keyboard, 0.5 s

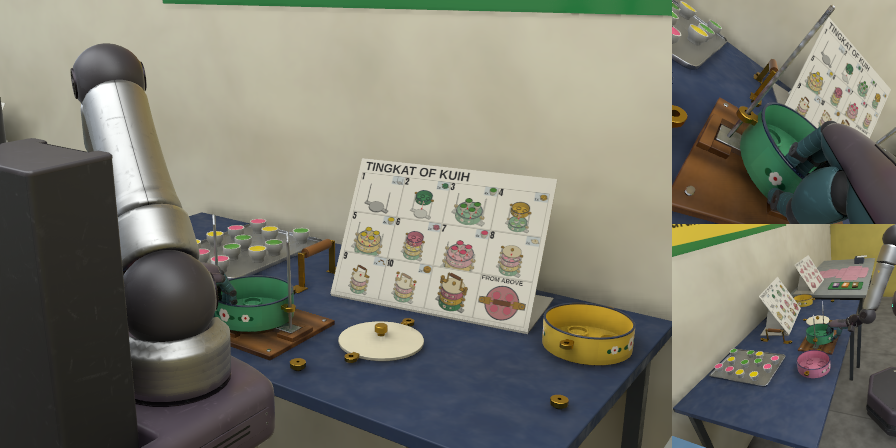R -234 612 1421, 28 93 23, 70 -37 61, 2, tips 16 38 124, 21 56 126, 4 52 125, -12 54 122, -27 63 109. Base. Camera 659, 0 30 95, 100 1 0

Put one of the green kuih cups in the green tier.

> r86 z25 thumb 0 -12 0 index 0 11 0 middle 0 13 0 ring 0 12 0 little 0 6 0
